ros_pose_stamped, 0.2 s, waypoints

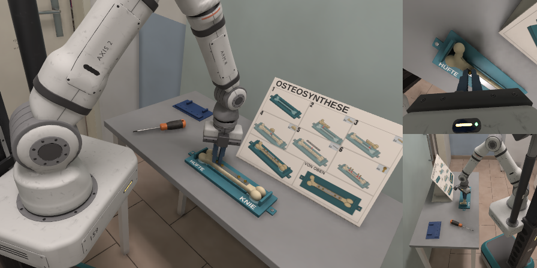R 368 324 52, 0 0 -100, 97 24 0, 8. Base. Camera 433 -363 596, -15 82 -56, 96 26 12
pose: {position: {x: 0.3683, y: 0.3242, z: 0.0517}, orientation: {x: -0.615, y: -0.789, z: 0.001, w: 0.000}}
gripper: {position: 0.0077}
base: {forward: 0.0000, left: 0.0000, turn_left: 0.000}

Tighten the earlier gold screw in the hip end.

pose: {position: {x: 0.3684, y: 0.3243, z: 0.0515}, orientation: {x: -0.798, y: -0.602, z: 0.001, w: 0.001}}
gripper: {position: 0.0004}
base: {forward: -0.0002, left: 0.0000, turn_left: -0.001}
